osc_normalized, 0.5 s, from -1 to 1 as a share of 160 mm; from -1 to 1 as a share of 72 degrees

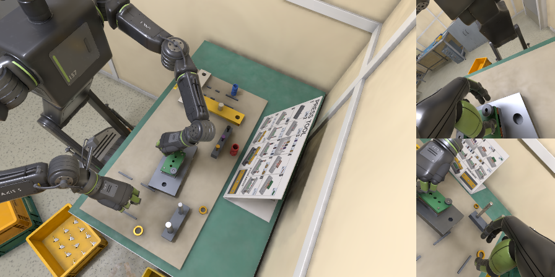R 441 -286 166, -1 0 -100, 97 25 -1, 37, tips 15 20 125, 24 73 126, 6 72 125, -10 40 66, -21 39 60. L 461 -42 87, -1 0 -100, 94 34 -1, 38, tips 15 -20 124, 23 -72 125, 6 -73 124, -10 -41 60, -22 -39 55. Base. Camera 719 -380 972, -16 44 -88, 89 46 7

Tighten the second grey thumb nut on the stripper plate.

[0.002, -0.001, -0.001, 0.000, 0.000, 0.000, 0.23, 0.000, 0.000, 0.000, 0.000, 0.000, 0.000, 0.000, 0.000, 0.000, 0.000, 0.000, 0.000, 0.000, 0.000, 0.000, -0.001, 0.001, -0.004, 0.003, -0.004, 0.380, 0.23, -0.002, -0.006, 0.001, 0.000, 0.000, 0.000, 0.005, -0.001, 0.006, 0.000, 0.000, 0.016, 0.005, 0.001, 0.008, 0.000, 0.000, 0.000]
